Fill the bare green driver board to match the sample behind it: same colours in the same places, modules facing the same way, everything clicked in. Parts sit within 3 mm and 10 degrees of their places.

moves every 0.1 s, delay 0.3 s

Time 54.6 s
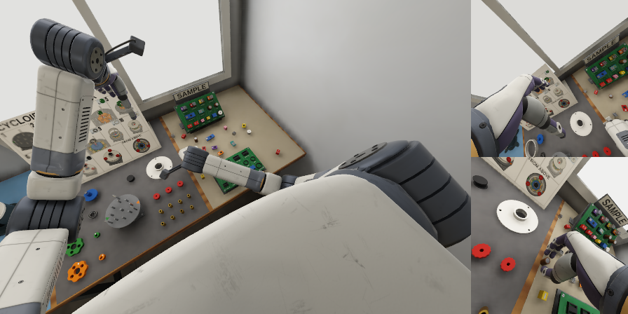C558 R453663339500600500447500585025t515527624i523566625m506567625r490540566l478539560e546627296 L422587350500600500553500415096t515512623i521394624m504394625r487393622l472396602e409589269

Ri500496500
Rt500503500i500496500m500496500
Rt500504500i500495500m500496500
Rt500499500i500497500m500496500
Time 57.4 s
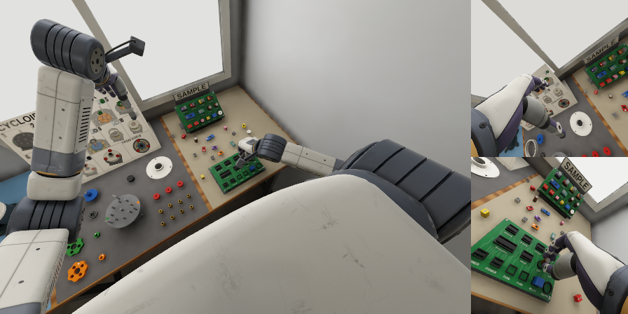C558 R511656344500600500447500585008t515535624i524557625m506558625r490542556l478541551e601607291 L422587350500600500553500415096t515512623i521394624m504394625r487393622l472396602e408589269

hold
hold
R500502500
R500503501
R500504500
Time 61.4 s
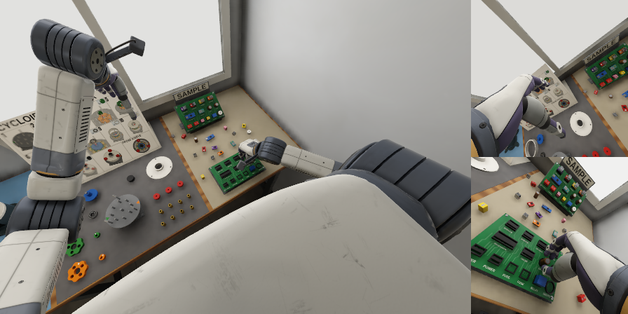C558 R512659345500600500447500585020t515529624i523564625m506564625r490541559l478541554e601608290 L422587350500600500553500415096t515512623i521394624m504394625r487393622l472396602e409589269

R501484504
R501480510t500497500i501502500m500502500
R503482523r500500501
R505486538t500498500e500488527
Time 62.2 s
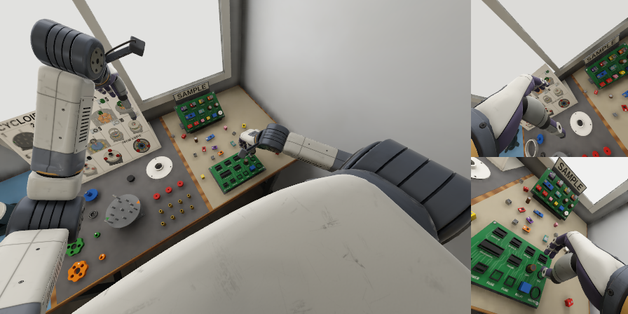C558 R513651353500600500447500585026t515526624i524567625m507567625r490540566l478539559e602604297 L422587350500600500553500415096t515512623i521394624m504394625r487393622l472396602e409589270

R507511552
R505515540
R503516524
R501513512
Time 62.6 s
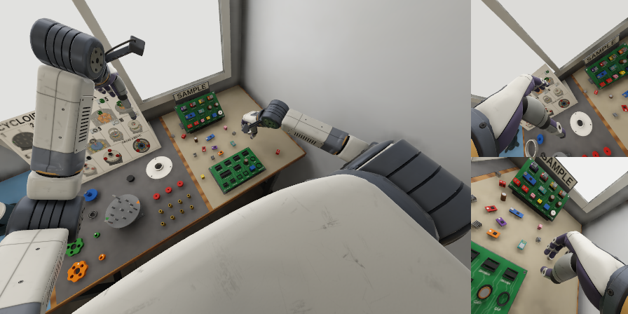C558 R516651377500600500447500585026t515526624i524568625m507567625r490540566l478539559e597601309 L422586350500600500553500415096t515512623i521394624m504394625r487393622l472396602e409589269

R500508503
hold
hold
hold
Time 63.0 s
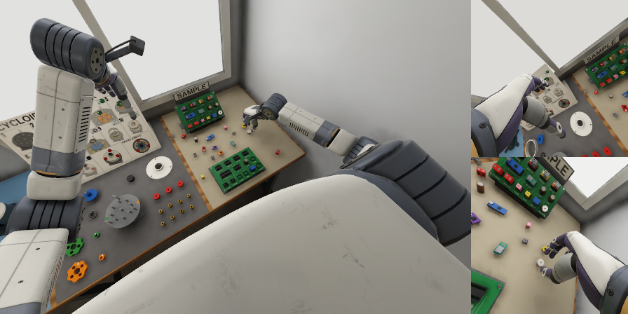C558 R518657388500600500447500585026t515526624i524568625m507567625r490540566l478539559e592602313 L422586350500600500553500415096t515512623i521394624m504394625r487393622l472396602e409589269

R499509500
R499517500
R499519500
R500514500
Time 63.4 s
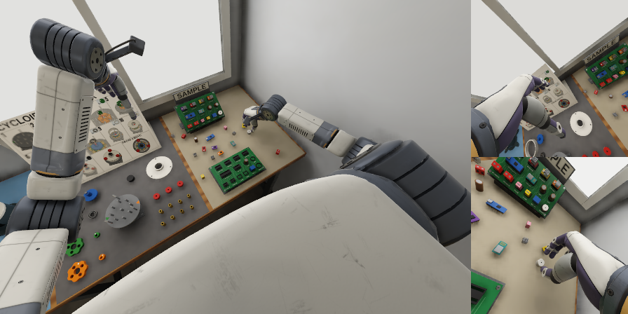C558 R518658389500600500447500585026t515526624i524568625m507567625r490540566l478539559e592603313 L422586350500600500553500415096t515512623i521394624m504394625r487393622l472396602e409589269

R500509500
R500505500t500505500i500495500m500495500
R500502500
Rt500505500i500495500m500495500
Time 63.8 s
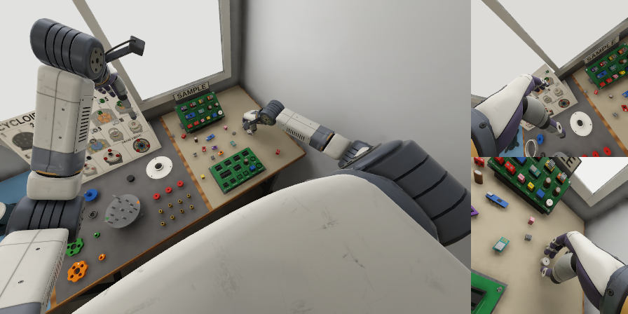C558 R517664389500600500447500585026t515526624i524568625m507567625r490540566l478539559e590605312 L422586350500600500553500415096t515512623i521394624m504394625r487393622l472396602e409589269

Rt500504500i500495500m500495500
Rt500504500i500495500m500494500
Rt500499500i500495500m500500499
Rt500504499i499499500m499498499
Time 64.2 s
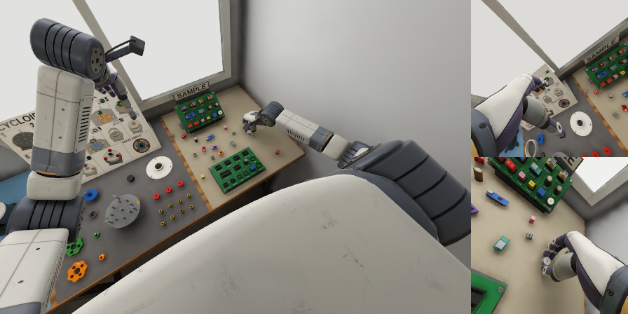C558 R517665389500600500447500585016t515531624i524562625m507562626r490540566l478539559e590605311 L422586350500600500553500415096t515512623i521394624m504394625r487393622l472396602e409589269

Rt501510497i499498499m499496498r500501498l501500499
R500499500t501512497i499498498r500500497l501500497
R500493500t501510497i499496498r500500497
R500484500i499495498m500494498r500500497l501500497
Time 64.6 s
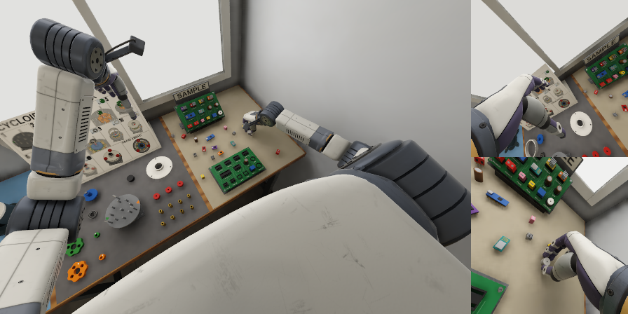C558 R517665389500600500447500585015t515530625i524559626m506561625r490540566l478539559e590605311 L422586350500600500553500415096t515512623i521394624m504394625r487393622l472396602e409589269

R501474496r500500497
R502469489r500500497l500500498
R505471474
R507478459t500510498r500501497l500500498
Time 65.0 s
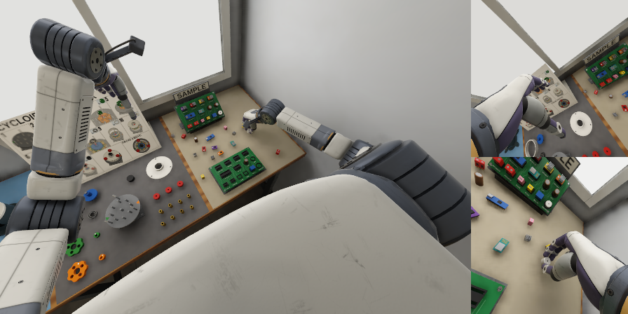C558 R517661388500600500447500585013t515532624i524560625m506560626r490540562l479540556e591604312 L422586350500600500553500415096t515512623i521394624m504394625r487393622l472396602e409589269

R510487444t500511497i499494499l500501498
R511495436t500513496m500494497r500501498l500501498
R512503433i499494498m500493497r500501498
R511508434l500501499
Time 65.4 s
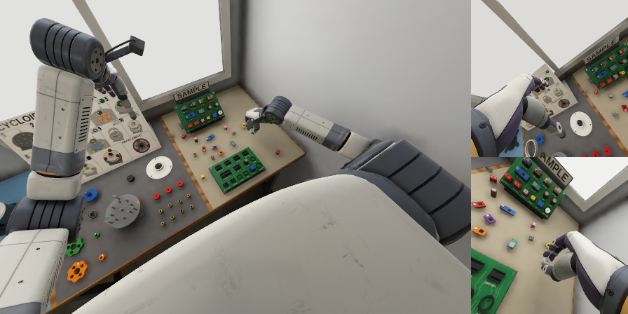C558 R519651377500600501447499585013t515532624i524560625m506560626r490540559l479540553e599600309 L422587350500600500553500415096t515512623i521394624m504394625r487393622l472396602e409589269

R510514443i499494498r499501499l500501499
R508518456r499501499
R505518474
R502515487
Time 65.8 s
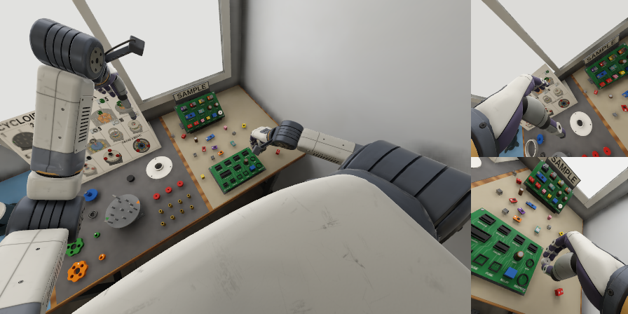C558 R524651354500600501447499585012t515533624i524560625m506560626r490541557l478541552e610595295 L422586350500600500553500415096t515512623i521394624m504394625r487393622l472396602e409589269

R500509496
hold
R500501500500499500500
hold
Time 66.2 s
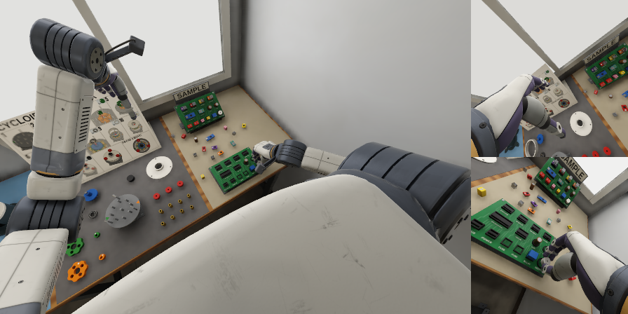C558 R526658341500600500447500585012t515533624i524560625m506560626r490542556l478542551e613596284 L422586350500600500553500415096t515512623i521394624m504394625r487393622l472396602e409589270

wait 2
R500501501
R501503502
R500504501
R500504500
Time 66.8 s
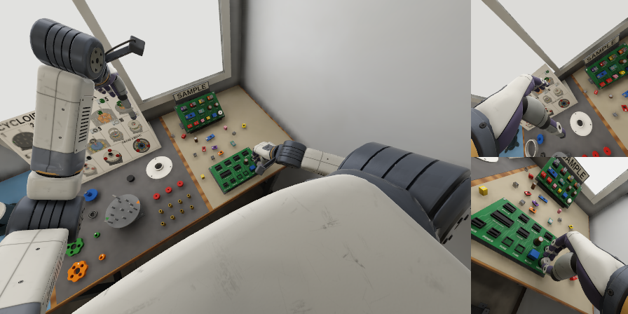C558 R526659341500600500447500585012t515533624i524560625m506560626r490542556l478542551e613597284 L422586350500600500553500415096t515512623i521394624m504394625r487393622l472396602e409589269

R500503500
R500503500t500509497i499495498m500495498r500501500
Rt500503499i500498499m500498499
Rt500499500i500501500m500501500r500499500
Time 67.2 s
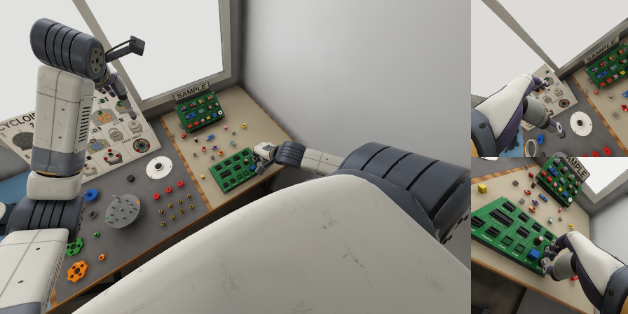C558 R526660341500600500447500585012t515533624i524560625m506560626r490542556l478542551e613597284 L422586350500600500553500415096t515512623i521394624m504394625r487393622l472396602e409589269

Rt500497500i500504500m500503500r500499500
Rt500496500i500506500m500505500
Rt500495500i500506500m500506500r500500503l500500503
Rt500498500m500504500r500499504l500499503
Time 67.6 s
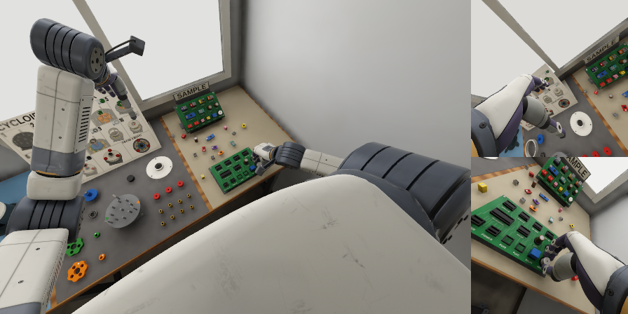C558 R526661341500600500447500585014t515531624i524560625m506560626r490543556l478542551e612597283 L422586350500600500553500415096t515512623i521394624m504394625r487393622l472396602e409589270

Ri500501500r500499507l501498506
R500499500
R500494500r500500504l500500503
R500489500r500500502l500500502
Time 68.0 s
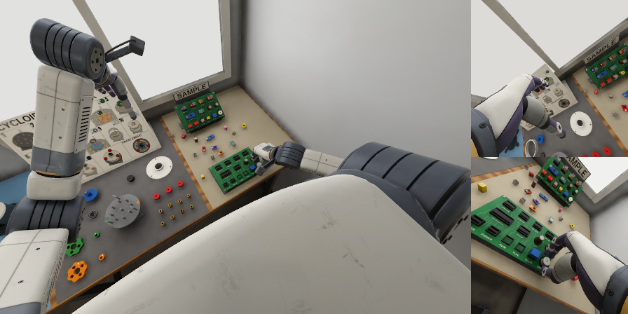C558 R526661341500600500447500585025t515526624i524567625m506567625r490541559l478541553e612597283 L422586350500600500553500415096t515512623i521394624m504394625r487393622l472396602e409589269

R500491500r500500502
hold
Rl501500501
hold
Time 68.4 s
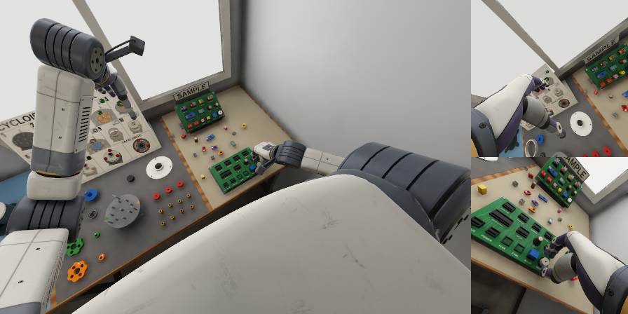C558 R526659341500600500447500585025t515527624i524567625m506567625r490541565l478540558e613596284 L422586350500600500553500415096t515512623i521394624m504394625r487393622l472396602e409589269

hold
Rt500505500i500495500m500495500
hold
Ri500495500m500494500
Rt500504500i500495500m500494500
Rt500504500i500495500m500494500
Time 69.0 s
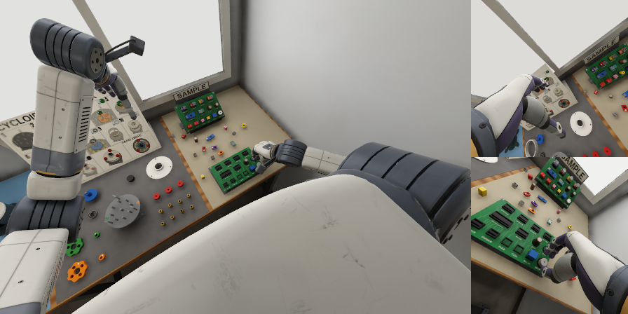C558 R526658341500600500447500585023t515528624i524565625m506566626r490541566l479540559e613596284 L422586350500600500553500415096t515512623i521394624m504394625r487393622l472396602e409589269

Rt500504500i500495500m500494500
Rt500504500i500495500m500494500
Rt500504500i500495500m500494500
Rt500504500i500495500
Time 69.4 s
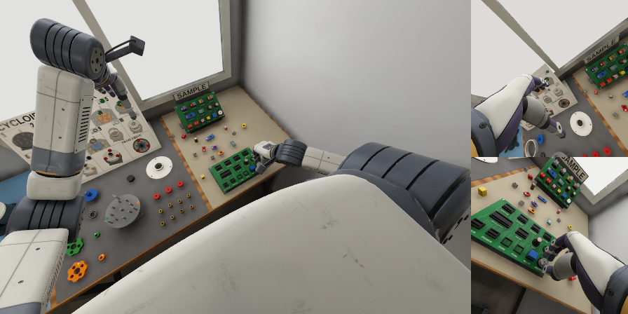C558 R526658341500600500447500585009t515534624i524559625m506558626r490541566l479540559e613596284 L422586350500600500553500415096t515512623i521394624m504394625r487393622l472396602e409589269

Rt500504500
R500501500t500504500
R500504499t500502499i499498499m500499499
R500509499t500507498i499496499m500497498r500500499l500500499
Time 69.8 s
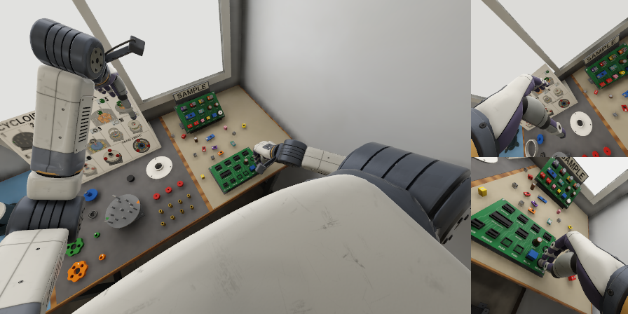C558 R526658341500600500447500585000t515538624i524553626m506551626r490541566l479540559e613596284 L422586350500600500553500415096t515512623i521394624m504394625r487393622l472396602e409589269

R500515499t501511496i498494498m499494497r500500497l500500497
R501518499t501507498i499496499m499495499
Rr500500497l500500497
Rr500500497l500500498
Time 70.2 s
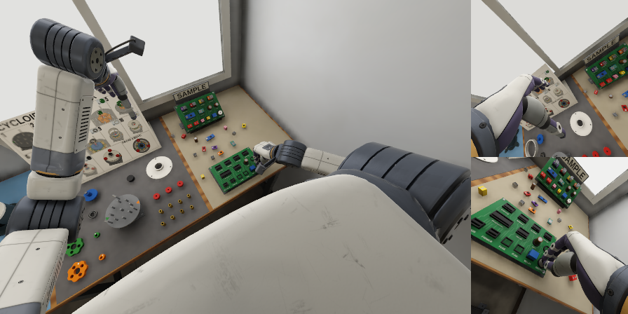C558 R526659341499600501447499585000t515540624i524550625m506550625r490541566l479540559e613597284 L422586350500600500553500415096t515512623i521394624m504394625r487393622l472396602e409589270

R502517500l500501498
R502517499
R502516499
R503512499
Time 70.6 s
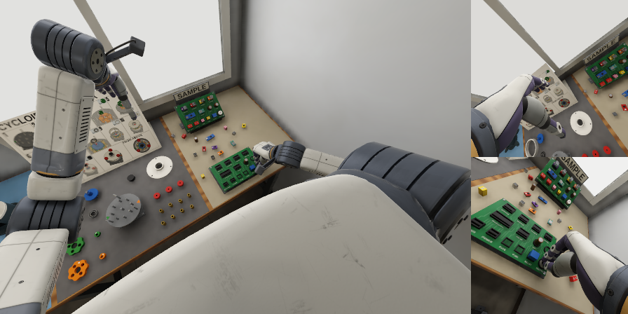C558 R525659342499600502446498584000t514538625i523548625m506547625r490540562l479540556e612598285 L422586350500600500553500415096t515512623i521394624m504394625r487393622l472396602e409590271

R503506498
R502501498
R502495498r500501499
R501491499t501507498i500499499m500500499
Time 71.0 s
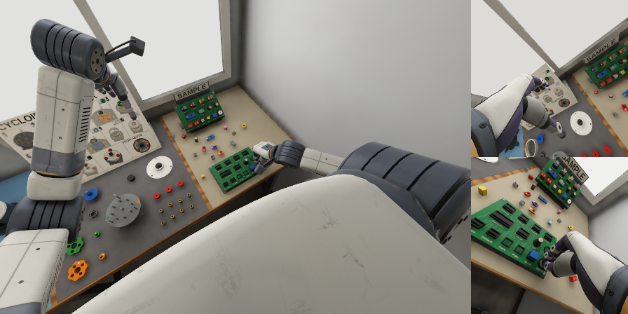C558 R525659342500600502446499584000t514538625i523547625m506547625r490540561l478541554e612597285 L422586350500600500553500415096t515512623i521394624m504394625r487393622l472396602e409589270

R500488500r500501500
R496487502500501500500t501509497i499498499m500498498
R491486505500502500500t501510497i498496499m500497498
R480486511500504500500t500504498i499501500m500501499r500500501l500499501
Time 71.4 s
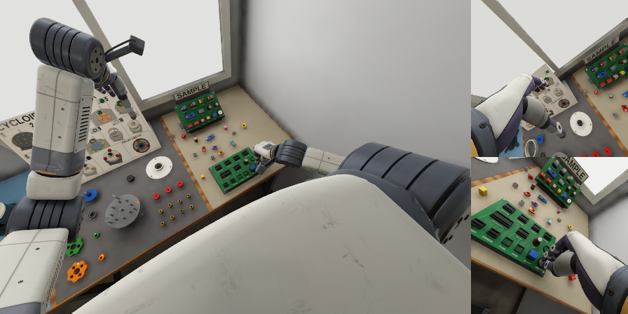C558 R526657340500600500447500585000t515540624i524549625m506548625r490541560l478541554e613596284 L422586350500600500553500415096t515512623i521394624m504394625r487393622l472396602e409589269

R468489516500506500500t500493500i501509500m501510500r500500502l501498503
R455494523500508500500t500486500i500511499m500516500r500501503
R447498526500509500500i501514501r500500503l501499503
R444500528500509500500i500510500l500500502
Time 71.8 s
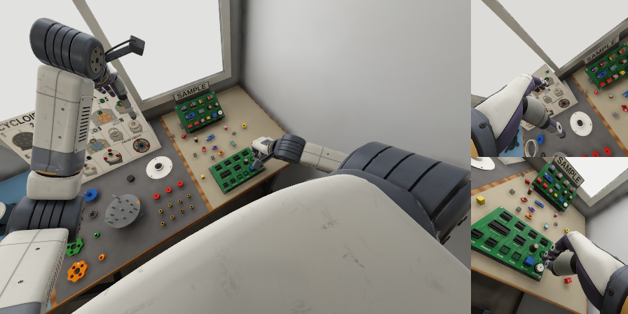C558 R522652342500600500449500586000t515542624i523550626m506550625r490542561l478540555e611598287 L422586350500600500553500415096t515512623i521394624m504394625r487393622l472396602e409589269

R444500528500509500500e432530525
R445502527500509500500r500499501l500500501e433521524
R447506526500509500500
R455513522500508500500r500499501
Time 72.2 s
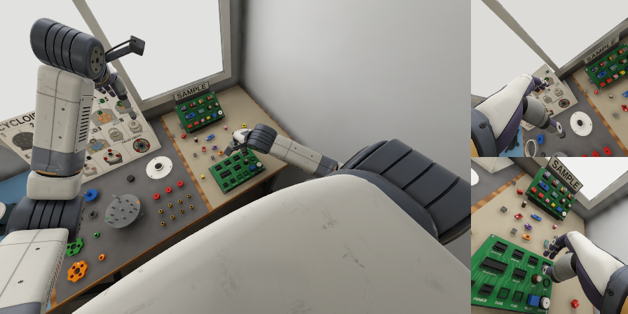C558 R506650351500600500458500591019t515530624i524563626m506565625r490542564l479538558e588615296 L422586350500600500553500415096t515512623i521394624m504394625r487393622l472396602e409589269

R464518518501506500500
R479518511501504500500r500500501
R490515505
hold
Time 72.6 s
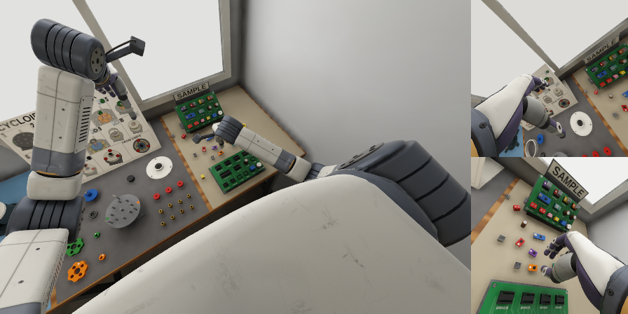C558 R482653363500600499471501596023t515528624i524566625m506566625r490541565l479538559e563622304 L422587350500600500553500415096t515512623i521394624m504394625r487393622l472396602e409589269

hold
R501501500
hold
hold
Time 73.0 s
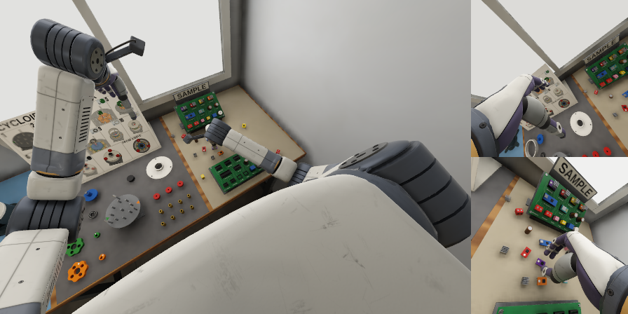C558 R476658366500600500474500597023t515528624i524566625m506566625r490540566l479539559e556623304 L422587350500600500553500415096t515512623i521394624m504394625r487393622l472396602e409589269

hold
R500509500500501500500
R499517500
R499519500500501500500
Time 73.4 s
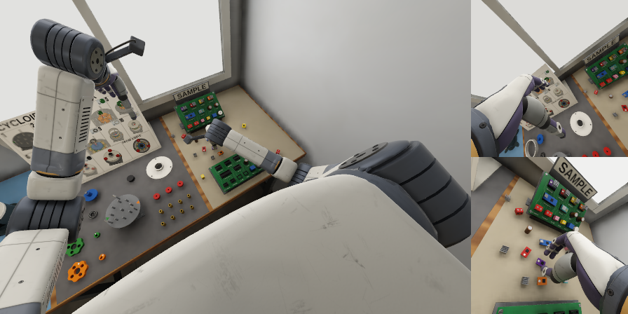C558 R476659366500600500474500597023t515528624i524566625m506566625r490541566l479539559e556624304 L422587350500600500553500415096t515512623i521394624m504394625r487393622l472396602e409589269

R499514500
R500508500
R500505500
R500502500
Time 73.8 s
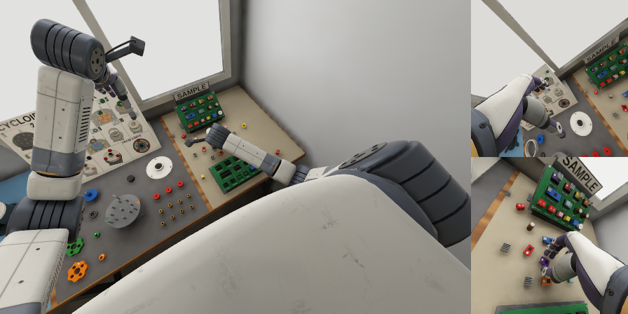C558 R476664366500600500475500597023t515528624i524566625m506566625r490541566l479539559e556624302 L422587350500600500553500415096t515512623i521394624m504394625r487393622l472396602e409589269

hold
hold
Rt500504500i500495500m500496500
hold
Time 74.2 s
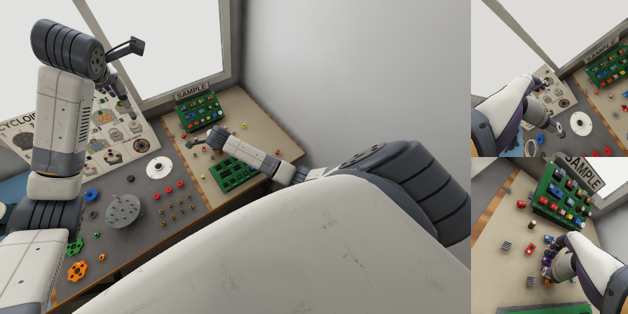C558 R476666366500600500475500597023t515528624i524566625m506566625r490541566l479539559e555625302 L422587350500600500553500415096t515512623i521394624m504394625r487393622l472396602e409589269

Ri500495500m500496500
Rt500503500i500495500m500496500
Rt500499500i500494500m500496500
Rt500501500i500499500m501500500
Rt500506498i499498498m500499499r500500499l500501499
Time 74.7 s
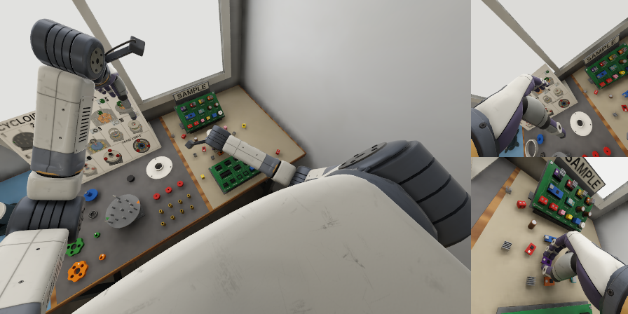C558 R476666366500600500475500597015t515531624i524561626m506562625r490541566l479539559e555625302 L422587350500600500553500415096t515512623i521394624m504394625r487393622l472396602e409589269

Rt501509498r500500497l501500497
R500496500t501509498i499497499m500497499l501500497
R500488500r500500497l501500497
R500478498t501506499i500495499r500500497l500500497
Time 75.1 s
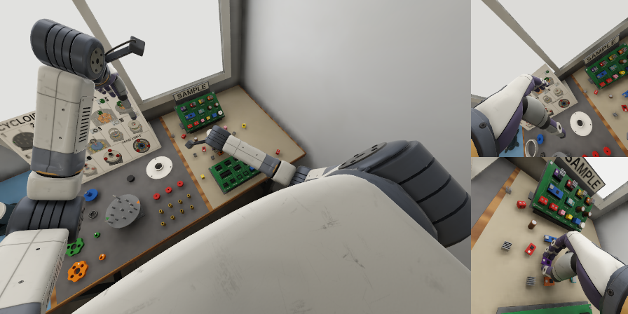C558 R476666366500600500475500597014t515531624i524559625m506561625r490541565l479539559e555625302 L422587350500600500553500415096t515512623i521394624m504394625r487393622l472396602e409589269

R501469495500499500500
R503468486500495500500r500500497l500501498e510496505
R506472474500491500500
R509484461499487500500
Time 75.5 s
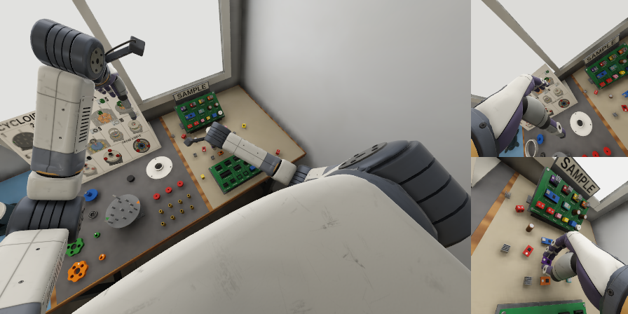C558 R476660365500600500475500597013t515532624i524560626m507561625r491540561l479539555e555624302 L422587350500600500553500415096t515512623i521394624m504394625r487393622l472396602e409589269

R511496452499485500500t501507498r499501498l500501499
R511508451499484500500
R510517459500486500500
R507520472500491500500
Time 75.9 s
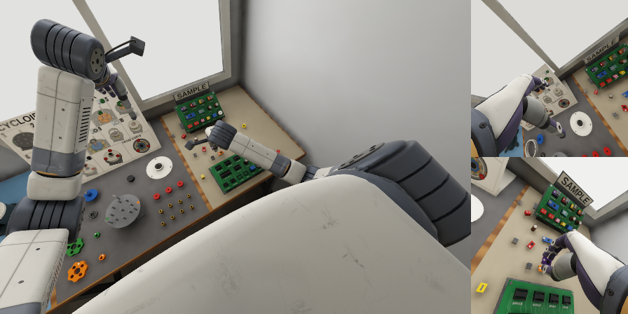C558 R478651356500600501465499594013t515531624i524559626m507561625r491540559l479540553e562623302 L422587350500600500553500415096t515512623i521394624m504394625r487393622l472396602e409589269

R503518484500495500500
R501511494
R500506498499499500500
hold
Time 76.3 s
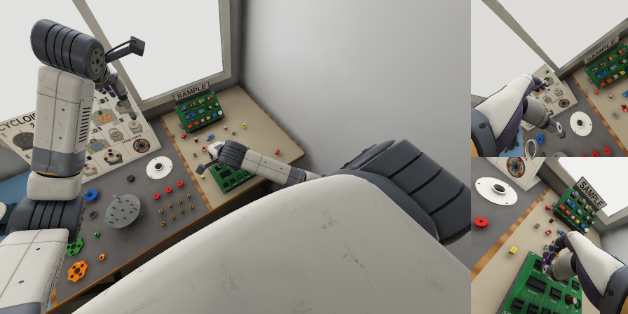C558 R482657339500600500448500585013t515532624i524559626m507561625r490541558l479541552e573623294 L422587350500600500553500415096t515512623i521394624m504394625r487393622l472396602e409589269

hold
hold
R500501502500504500500
R500503503500507500500
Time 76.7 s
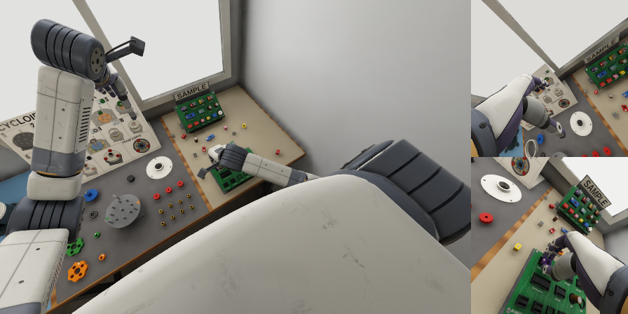C558 R482659338500600500447500585013t515532624i524559626m507561625r490541558l478541552e575623293 L422587350500600500553500415096t515512623i521394624m504394625r487393622l472396602e409589269

R500504502
R500504501
R500503501
Rt502505499i499497499r500501499
R500501500t500502500i500499500m500499500r500501500
